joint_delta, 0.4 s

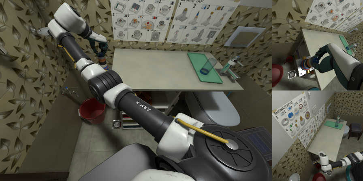R joints 80 -13 41 -44 -107 74, 683 -196 130, 0 0 -100, 23 -97 0, 17, tips 15 30 124, 24 61 125, 7 62 125, -10 43 56, -22 42 51. Torso joints 235. Base. Head -34 45. Camera 127 -47 474, 48 -39 -78, -55 -83 8

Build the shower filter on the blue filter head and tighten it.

R500501499497497505506t500496500i500504500m499504500r499500500l500500500 B500500500
